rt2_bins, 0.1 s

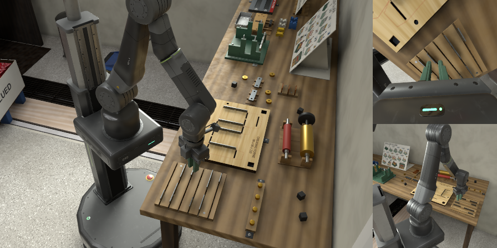R 433 48 52, 0 1 -100, 100 -8 0, 17. Base. Camera 1048 -541 1039, -55 49 -68, 67 74 0

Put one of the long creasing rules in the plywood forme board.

0 130 116 128 128 128 143 215 128 128 128
